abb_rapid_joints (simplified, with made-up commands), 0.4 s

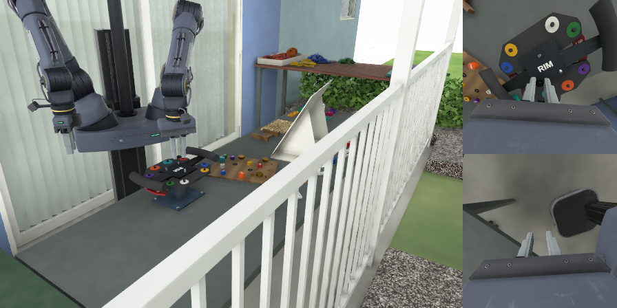R joints -13 12 -22 130 -25 38 118, 321 -262 158, 0 0 -100, -96 28 0, 27. L joints -25 49 -6 86 -18 54 27, 505 41 146, 0 1 -100, -10 -100 -1, 17. Torso joints 536. Base. Camera 1523 -306 597, -81 43 -39, 47 88 0
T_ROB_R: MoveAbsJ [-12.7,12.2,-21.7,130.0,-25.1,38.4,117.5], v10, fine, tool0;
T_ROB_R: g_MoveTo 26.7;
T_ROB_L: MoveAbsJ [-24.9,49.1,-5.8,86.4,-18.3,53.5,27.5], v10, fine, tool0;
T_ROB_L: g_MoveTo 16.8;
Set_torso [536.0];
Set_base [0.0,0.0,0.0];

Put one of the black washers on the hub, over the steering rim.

T_ROB_R: MoveAbsJ [-12.6,12.2,-21.7,130.0,-25.0,38.4,117.5], v10, fine, tool0;
T_ROB_L: MoveAbsJ [-24.9,49.4,-5.8,86.4,-18.3,52.9,27.5], v10, fine, tool0;
T_ROB_L: g_MoveTo 0.4;
